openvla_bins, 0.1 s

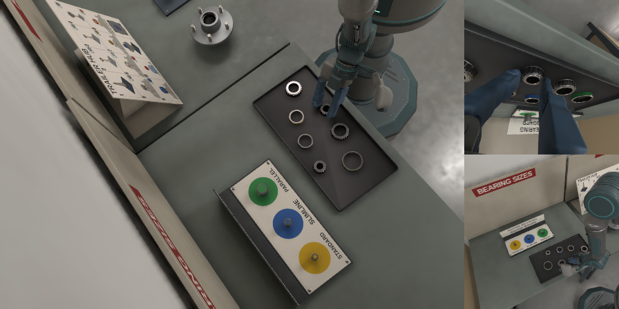R 286 -124 1295, -14 73 67, 69 56 -47, 39. Camera 1254, -14 -30 -94

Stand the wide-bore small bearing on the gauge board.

128 128 128 128 128 128 59
